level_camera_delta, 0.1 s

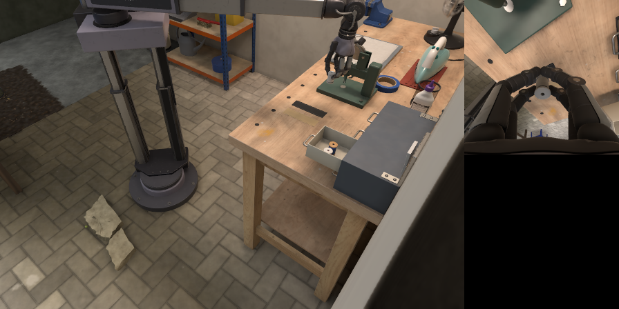R 387 660 1084, -7 100 -2, 36 0 -93, 0, tips 18 -8 146, 18 5 146, -18 16 147, -18 -13 147. Camera 820, -2 71 70, 100 3 0

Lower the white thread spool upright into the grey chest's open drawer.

R475500469499494503500t500503499i500496498m500494498r500506498
